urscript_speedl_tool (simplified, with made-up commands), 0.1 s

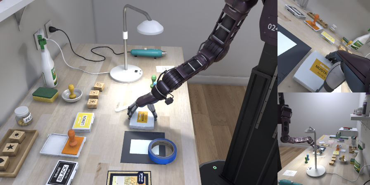R 18 659 778, -6 99 -9, -99 -5 10, 81, tips 7 -10 102, 18 91 103, 3 91 103, -10 91 101, -24 87 86. Camera 672, 0 57 82, 100 0 0

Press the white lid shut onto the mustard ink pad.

speedl(in_tool([0.004, 0.001, 0.018, 0.00, 0.00, 0.00]), a=5)
rq_move(21)
set_thumb([0.059, 0.023, -0.003])
set_index([-0.002, 0.019, 0.000])
set_middle([-0.001, 0.022, 0.000])
set_ring([0.000, 0.000, 0.000])
set_little([0.000, 0.000, 0.000])
